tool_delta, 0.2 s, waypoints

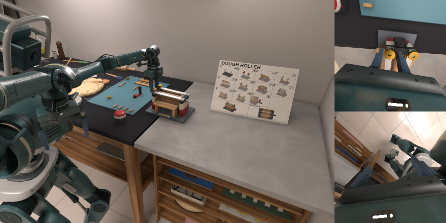R -323 440 545, 0 100 -1, -83 -1 -56, 110. L -73 530 1107, 0 100 1, 57 -1 82, 36. Base. Camera 1573, 0 52 85, 100 0 0

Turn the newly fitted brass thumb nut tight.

R500500500 L500500500500500501464 B500500500
